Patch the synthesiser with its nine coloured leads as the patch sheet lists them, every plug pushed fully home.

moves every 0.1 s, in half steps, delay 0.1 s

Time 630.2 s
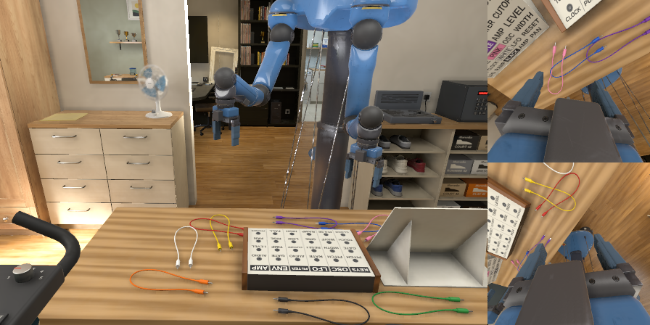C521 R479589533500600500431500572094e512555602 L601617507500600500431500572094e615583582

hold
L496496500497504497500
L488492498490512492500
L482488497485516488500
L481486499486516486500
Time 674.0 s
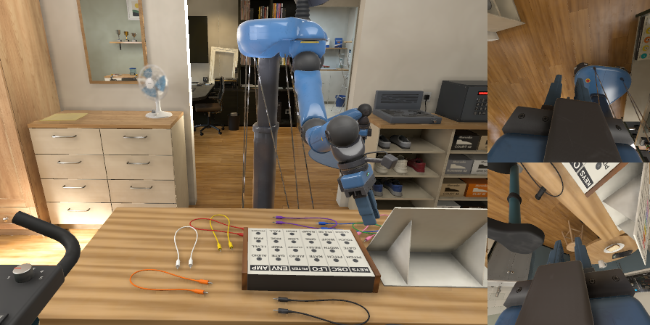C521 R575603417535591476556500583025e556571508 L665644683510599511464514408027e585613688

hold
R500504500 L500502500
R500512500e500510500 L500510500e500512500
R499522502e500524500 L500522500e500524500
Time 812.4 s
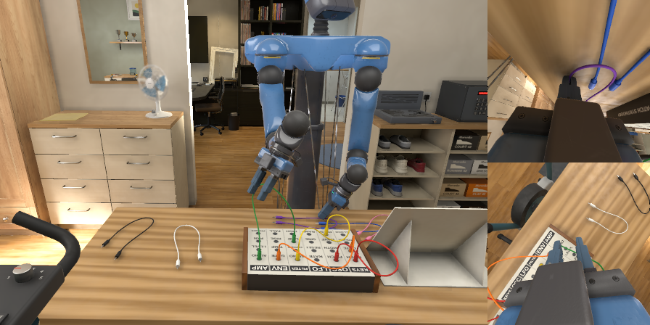C521 R504604451453586481432479570028e528590534 L575668532451587511478500403002e629627601

L493456502500494500500
L483424504500490500500
L467406509500488500500
L430432514500486500500
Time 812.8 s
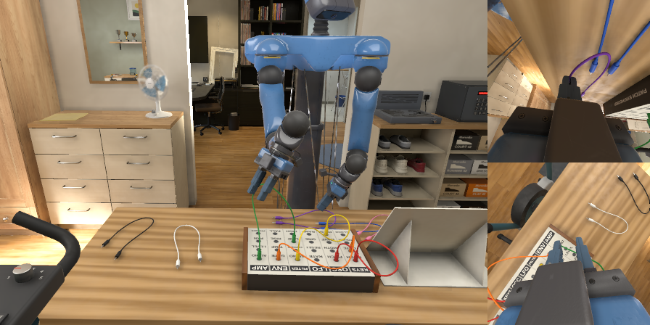C521 R504604451453586481432478570028e528590534 L572656533451587508483500401002e629627600

L397476518502488501500
L385518520500502500500
L394548520500520500500
L428564515500536500500
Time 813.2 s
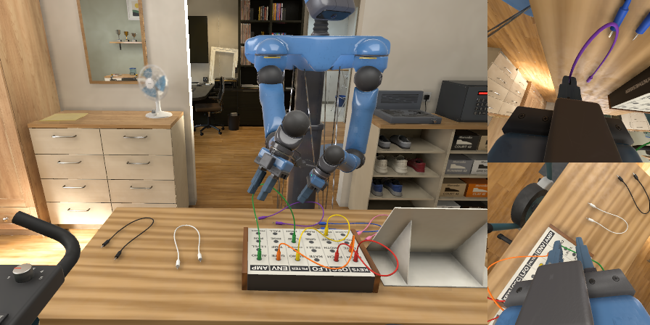C521 R504604452453586481432479570028e528590534 L550653537452587507485500401002e624627596

L465566508499544502500
L483554504501540503500
L492538503501530503500
L497518503499516502500
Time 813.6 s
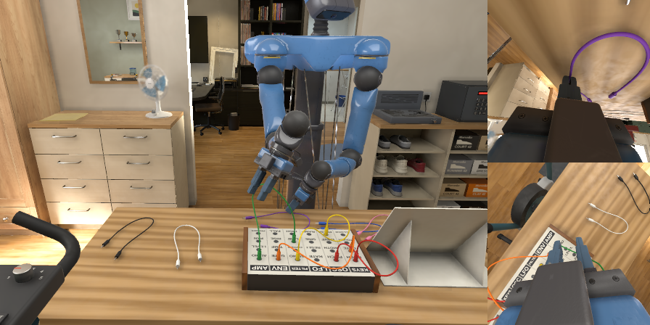C521 R504604451453586481432479570028e528590534 L542666539455587522457501410002e618625589

hold
hold
hold
hold
L500500500500500500522
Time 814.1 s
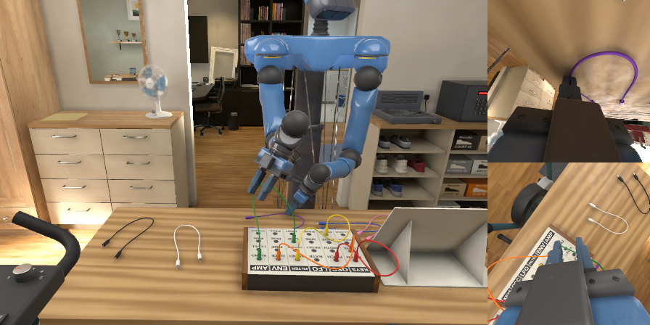C521 R504604451453586481432479570028e528590534 L542667539456587523453500412002e617624588

hold
hold
hold
hold
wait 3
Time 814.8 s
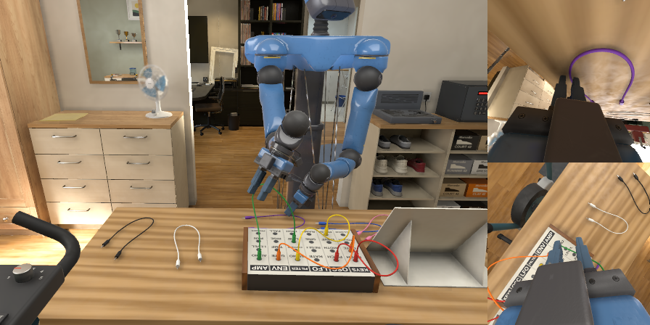C521 R504604451453586481432479570028e528590534 L542667539456587523453500412020e617624588

L502494501
L506478500
R506500502501496503500 L516458498
R525504507505486504500 L537438493496500499500
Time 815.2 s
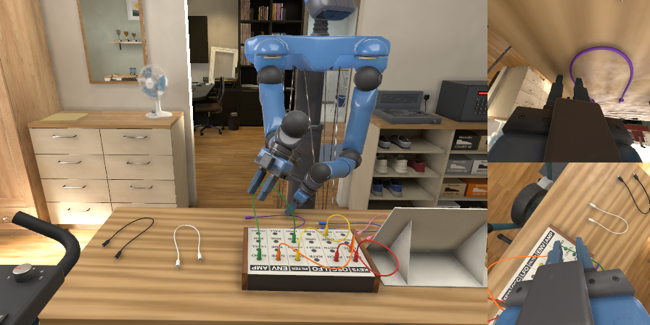C521 R504604451453586481432479570028e528590534 L543665539456587523453500412024e617624588

R550506515508472507500 L564436488490502498500
R580510526512456513500 L595462481482502497500
R605514538518442520500 L616486476475502493500
R615514546521434523500 L626498479472504489500
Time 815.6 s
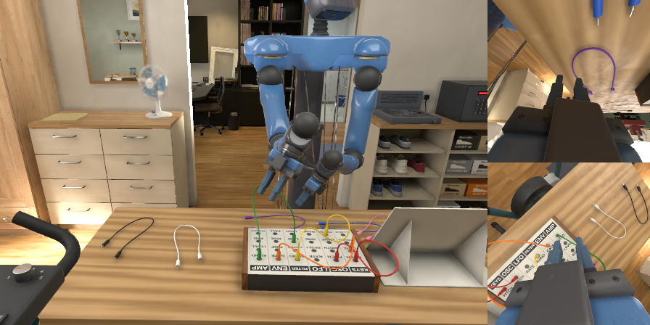C521 R515606455452585476421470553028e533595538 L556654536457589517453493412024e622626591

R617514553521432523500 L628500485473504487500
R616516555522434526500 L627498486473504486500
R614516554524434526500 L628496489475504482500
R615516552524434526500 L628496489478504479500
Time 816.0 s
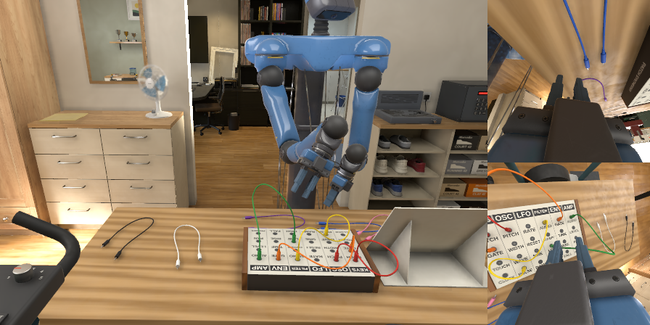C521 R541609466452580465414450503028e545604550 L584653532464593499449480416024e630628603

R614520554523436528500 L628494489481504478500
R613530558525436531500 L630494490481504476500
R604544559529438530500 L632496490486502475500
R583570557537446531500 L633496495491502473500
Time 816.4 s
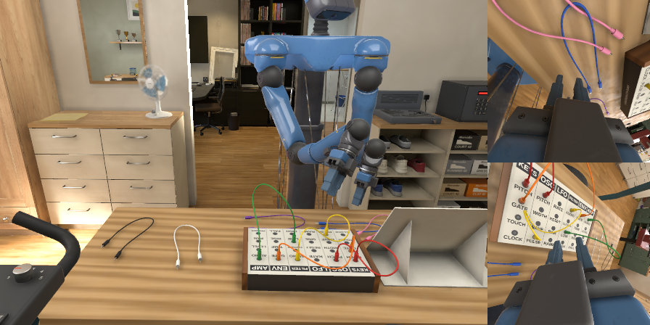C521 R566614478455577456438437453028e554609562 L612651530479597485444475421024e632628611

R564594557545452534500 L630496500494504472500
R550604560547454535500 L624496506495504473500
R542602563545454534500 L611496512498502476500
R534598569545456532500 L582498514501502481500
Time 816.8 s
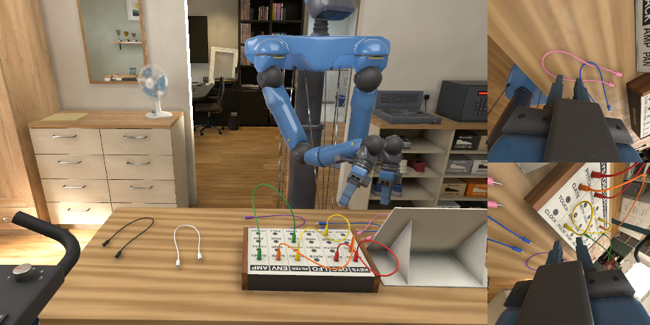C521 R582633491451578462480447418028e559612569 L640650530496598480438482424024e631628613

R526586568541460528500 L551498513502502488500
R517564551531470520500 L523498507
R507540533520482514500
R502518516
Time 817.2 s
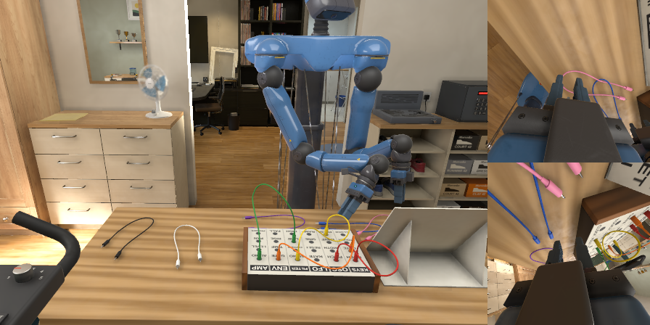C521 R588652505443577470515474405028e561613575 L652650533505598481435488425024e630628613

hold
hold
hold
R498498499500500500500
R494502500501498503500 L499506502
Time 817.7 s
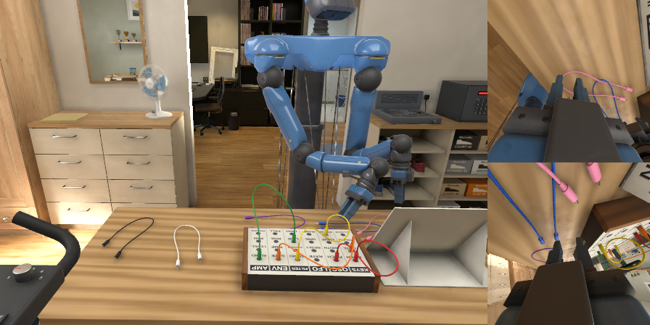C521 R588654507442576471519478404028e561614576 L652650532505598481435489424024e630628613

R476516506506496511500 L493526508508506501500
R457532511512494519500 L485548516518510503500
R440546516518496526500 L481568521524514505500
R440550516521500529500 L483574523524514505500
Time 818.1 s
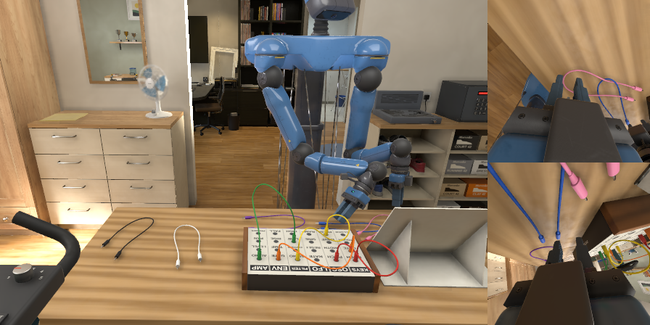C521 R583658508437573473523484404028e559615577 L651655534504599487433493426024e630628613

R460538510516506521500 L490560515516508504500
R481522506509510510500 L496538505507502503500
R493510502505506504500 L500518500
R497504501502502501472 L500508500500500500476
